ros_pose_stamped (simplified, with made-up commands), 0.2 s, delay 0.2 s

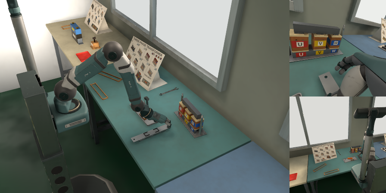R 555 -194 907, 37 25 -90, 57 -82 1, 65, tips 15 7 124, 24 87 125, 6 87 125. Base. Camera -128 -1201 1994, 39 71 -59, 87 -49 -1
pose: {position: {x: 0.5546, y: -0.1941, z: 0.9065}, orientation: {x: -0.929, y: -0.292, z: -0.218, w: 0.065}}
gripper: {position: 0.0650}
thumb: {thumb_x: 0.0150, thumb_y: 0.0066, thumb_z: 0.1243}
index: {index_x: 0.0242, index_y: 0.0867, index_z: 0.1251}
middle: {middle_x: 0.0060, middle_y: 0.0865, middle_z: 0.1255}
base: {forward: 0.0000, left: 0.0000, turn_left: 0.000}

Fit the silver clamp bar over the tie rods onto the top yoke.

pose: {position: {x: 0.5538, y: -0.1937, z: 0.8912}, orientation: {x: -0.930, y: -0.287, z: -0.221, w: 0.067}}
gripper: {position: 0.0652}
thumb: {thumb_x: 0.0151, thumb_y: 0.0065, thumb_z: 0.1243}
index: {index_x: 0.0241, index_y: 0.0869, index_z: 0.1251}
middle: {middle_x: 0.0059, middle_y: 0.0867, middle_z: 0.1255}
